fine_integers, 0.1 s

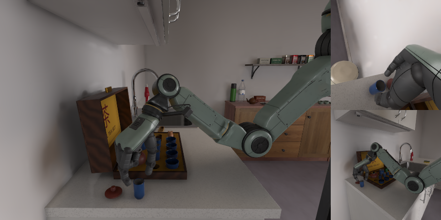R 715 166 71, 0 0 -100, 70 71 0, 29, tips 19 22 149, 19 90 150, 7 52 90, -13 49 80. Base. Camera 628 582 354, 3 -97 -23, -100 -3 0
71469,16589,7110,-11943,-29044,-4,2945,1949,2244,14889,1945,8994,14968,747,5205,8956,-1341,4862,8002,0,0,0

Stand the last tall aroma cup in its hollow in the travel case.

71493,16652,5342,-11948,-29058,-18,2998,1933,2193,14904,1950,9044,15010,733,5209,8972,-1340,4860,8042,2,0,0
